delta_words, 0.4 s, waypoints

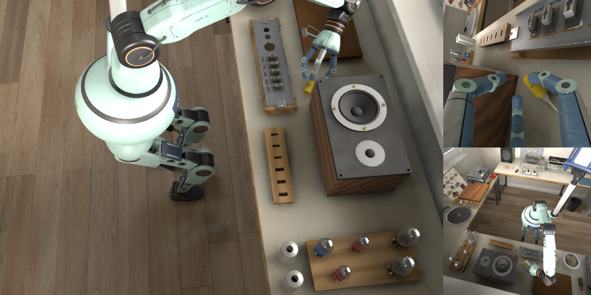R 273 1138 795, -37 55 -75, 23 84 50, 40, tips 0 -28 146, 24 14 147, -24 14 146. Base. Camera 1202, -2 90 43, 100 2 0

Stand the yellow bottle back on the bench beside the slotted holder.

R left 1 down 35 away 1 ccw 1 open 1t500500500i500500500m500500500 B500500500
